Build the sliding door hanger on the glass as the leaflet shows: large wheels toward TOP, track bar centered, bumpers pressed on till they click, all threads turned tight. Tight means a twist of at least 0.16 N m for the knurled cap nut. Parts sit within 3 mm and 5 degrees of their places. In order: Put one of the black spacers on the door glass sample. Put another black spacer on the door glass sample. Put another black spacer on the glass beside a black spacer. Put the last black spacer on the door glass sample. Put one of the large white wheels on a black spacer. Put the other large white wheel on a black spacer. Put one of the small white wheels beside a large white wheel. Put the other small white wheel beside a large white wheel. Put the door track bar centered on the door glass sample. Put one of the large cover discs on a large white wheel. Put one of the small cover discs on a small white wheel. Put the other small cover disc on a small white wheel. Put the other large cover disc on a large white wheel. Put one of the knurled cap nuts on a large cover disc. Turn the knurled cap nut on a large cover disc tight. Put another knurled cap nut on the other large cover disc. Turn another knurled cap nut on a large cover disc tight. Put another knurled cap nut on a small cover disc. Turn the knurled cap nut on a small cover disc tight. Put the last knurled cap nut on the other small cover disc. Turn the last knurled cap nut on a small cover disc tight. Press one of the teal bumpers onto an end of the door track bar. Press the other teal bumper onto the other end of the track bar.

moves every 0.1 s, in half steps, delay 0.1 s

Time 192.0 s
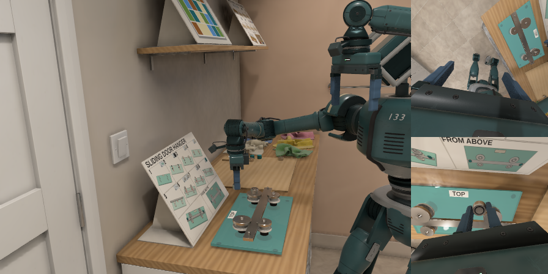C514 R522624549500600501498499600029e559586611 L590542466501600500461501592110e658506441

R495500391500444502500
R496500393500450502500
R496498393498454500500
R494498395498462500500
R494498405500470500500
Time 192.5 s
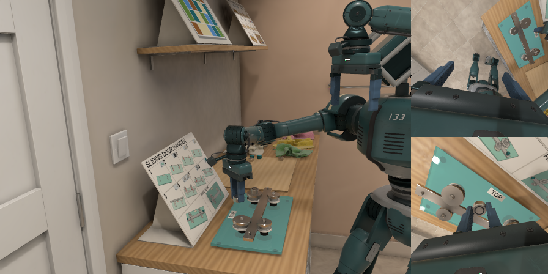C514 R520624521500600500451500587029e554583585 L590542466501600500461501592110e658506441

R497500425500480502500
R498500449498488502500
R499500476498494500500
hold
hold
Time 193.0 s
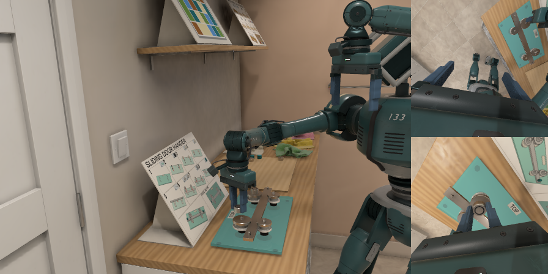C514 R519624504500600500436500577029e556580568 L590542466501600500461501592110e658506441

R503506505
R508514509
R511518512
R511518512
R508516507
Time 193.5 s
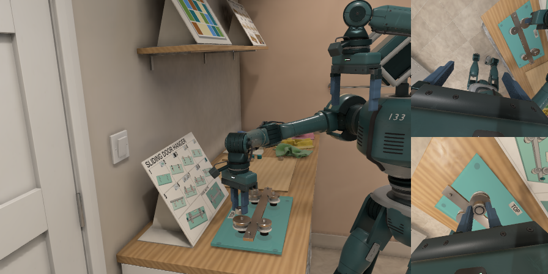C514 R520626505500600500437500577029e555582570 L590542466501600500461501592110e658506441

R502514502
R500514500
R500514500
R500510500
hold
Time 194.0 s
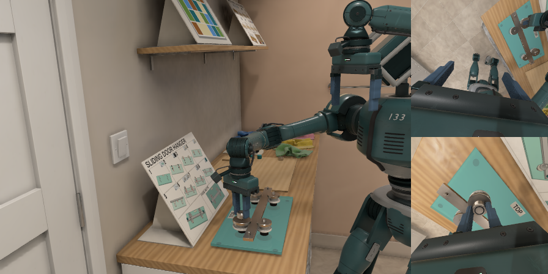C514 R521630506500600500437500577029e556584571 L591542466501600500461501592110e658506441

hold
R498504500500512500500
R498504500500528500500
R498504500500562500500
R498504500502594500500
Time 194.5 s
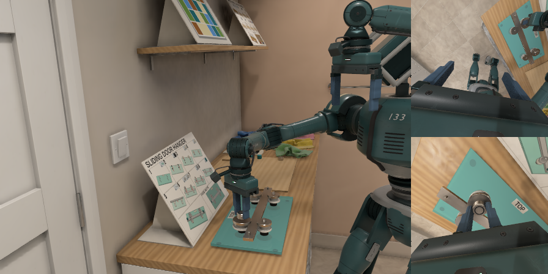C514 R521630506500600500448500585029e556584571 L591542466501600500461501592110e658506441

R498504500502610500500
R498504500500614498500e504516497
R498502502500616498500
R498502502502616498500
R498502502502616500500
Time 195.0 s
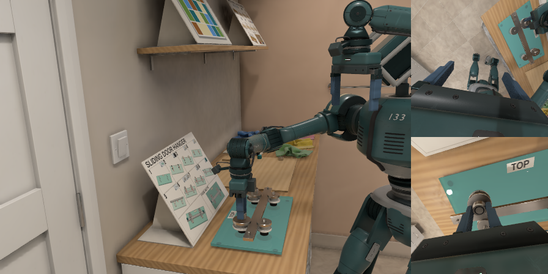C514 R521630506500600500551500586029e556587571 L590542466501600500461501592110e658506441

R498502502502614500500
R498502502502614498500
R498502502502614498500e507518494
R498502502502614498500
R498502502502614498500
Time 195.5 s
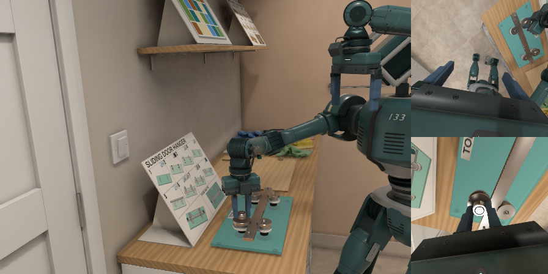C514 R521631505500600500599500511029e557589570 L591542466501600500461501592110e658506441

R498502502502614498500
R498502502500614498500
R498502502500614498500
R498502502500612498500e509520492
R498502502502614498500
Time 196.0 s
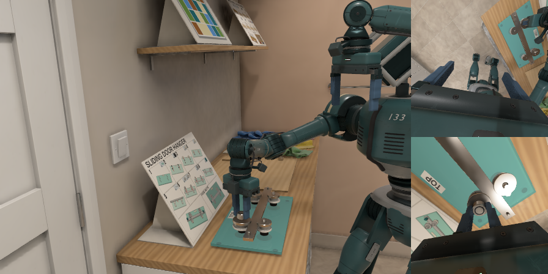C514 R521631506499600500553501415029e559593568 L591542466501600500461501592110e658506441

R498502502500614498500e500502500
R498500502500614498500
R498500502500612498500
R498500502500612498500e500502500
R498500502500614498500
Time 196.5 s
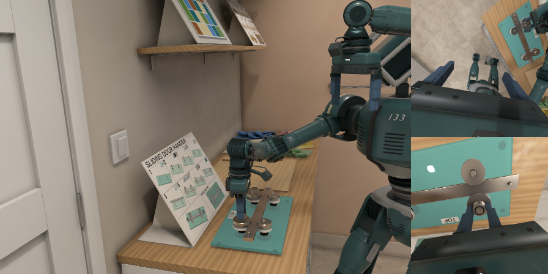C514 R521631506500600500455500411029e559595567 L591542466501600500461501592110e658506441

R498500502500614498500e498498502
R498500502500614498500
R498500502502614498500
R498500502502604498510
R498500502502556500509
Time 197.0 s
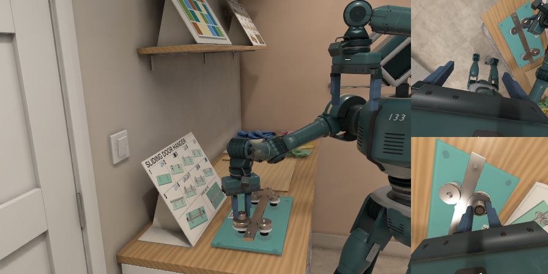C514 R521631506500600500402500481029e560595567 L591542466501600500461501592110e658506441

R498500502500496500500
R502498500500440500500
R502498500500404500500
R502500498500388500500
R500500498500384502500
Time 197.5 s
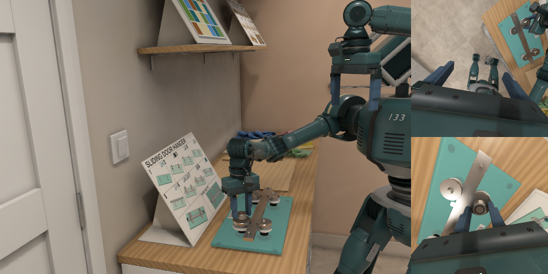C514 R521631506500600501419500441038e559594568 L590542466501600500461501592110e658506441

R500500500500384502500
R500500500498384502500
R500500500498386500500
R500500500500384500500
R500498500500384502500
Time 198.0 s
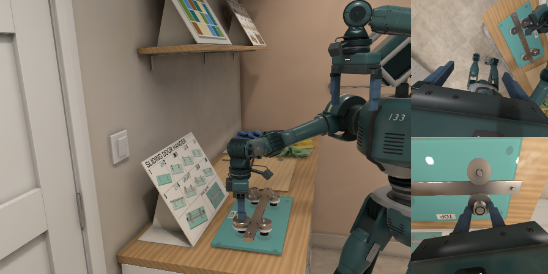C514 R521631506500600500510500400038e557589570 L590542466501600500461501592110e658506441

R500500500500384502500
R500500500500386500500
R500500500500384500500
R500500500498384500500
R500500500498384502500
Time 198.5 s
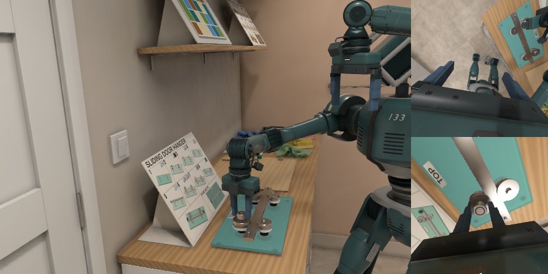C514 R521631506500600501586500449038e556587571 L590542466501600500461501592110e658506441

R500500500498384502500e499498504
R500500500500386500500
R500500500500386500500
R500500500500384502500
R500500500500384502500
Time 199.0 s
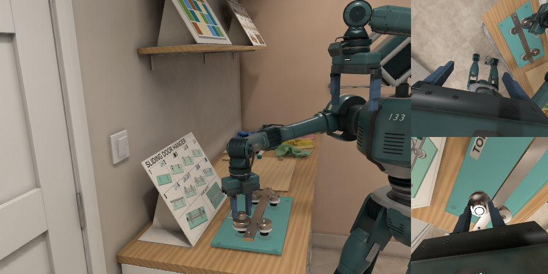C514 R521631506500600501582500558038e556584572 L590542466501600500461501592110e658506441

R500500500500384500500
R500500500500386500500
R500500500498386500500
R500500500498384502500
R500500500500394502482
